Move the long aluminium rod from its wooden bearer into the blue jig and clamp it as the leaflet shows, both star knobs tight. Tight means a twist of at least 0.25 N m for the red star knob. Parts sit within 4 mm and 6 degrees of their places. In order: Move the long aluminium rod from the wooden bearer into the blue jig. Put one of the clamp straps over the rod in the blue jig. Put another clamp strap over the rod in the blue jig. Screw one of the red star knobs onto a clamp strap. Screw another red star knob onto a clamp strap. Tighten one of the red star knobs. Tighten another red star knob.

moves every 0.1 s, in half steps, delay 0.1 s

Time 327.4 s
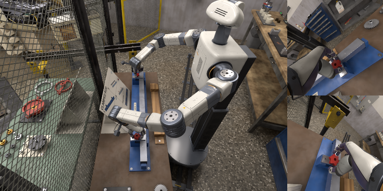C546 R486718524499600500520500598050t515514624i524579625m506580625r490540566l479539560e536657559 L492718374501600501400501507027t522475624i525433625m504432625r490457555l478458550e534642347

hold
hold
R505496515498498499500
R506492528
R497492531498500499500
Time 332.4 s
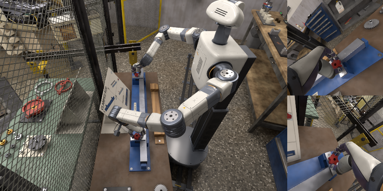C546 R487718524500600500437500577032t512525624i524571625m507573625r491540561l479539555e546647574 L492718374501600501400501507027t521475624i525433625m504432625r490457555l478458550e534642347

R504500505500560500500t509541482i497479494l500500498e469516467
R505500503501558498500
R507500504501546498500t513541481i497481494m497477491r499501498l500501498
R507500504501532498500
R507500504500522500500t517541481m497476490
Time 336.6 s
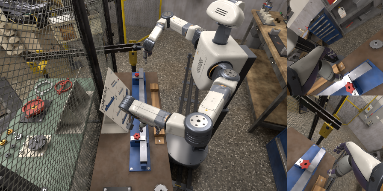C546 R505688535500600500493500600070t515504624i524589625m506590625r490540566l479539560e548622578 L510688364501600501400500507070t515496624i523411625m507411625r490459566l479461559e551624328

hold
hold
hold
R498500499
hold
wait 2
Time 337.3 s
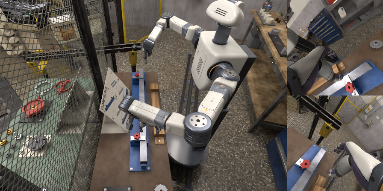C546 R504688534500600500493500600070t515504624i524589625m506590625r490540566l479539560e547623578 L510688364501600501400501507070t515496624i523411625m507411625r490459566l479461559e550624328

hold
hold
hold
hold
hold
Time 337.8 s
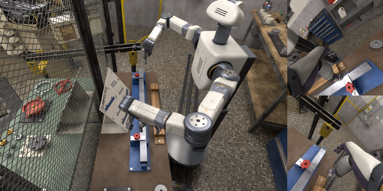C546 R505688534500600500493500600070t515504624i524589625m506590625r490540566l479539560e547623578 L510688364501600501400501507070t515496624i523411625m507411625r490459566l479461559e550624328

hold
hold
hold
hold
hold
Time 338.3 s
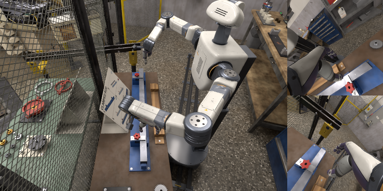C546 R505688534500600500493500600070t515504624i524589625m506590625r490540566l479539560e547623578 L510688364501600501400501507070t515496624i523411625m507411625r490459566l479461559e550624328

done
